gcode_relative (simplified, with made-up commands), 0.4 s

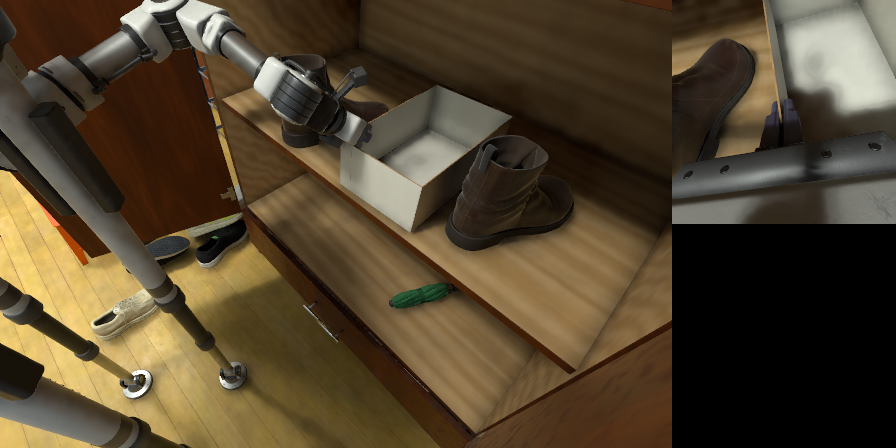R 316 -616 550, 47 -59 -66, -78 -63 0, 2. Camera -286 -503 965, 65 -6 -75, -9 -100 0

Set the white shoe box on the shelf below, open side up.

G91 G1 X-0.1 Y0.1 Z15.7 A0.0 B0.0 C0.0 S0.1
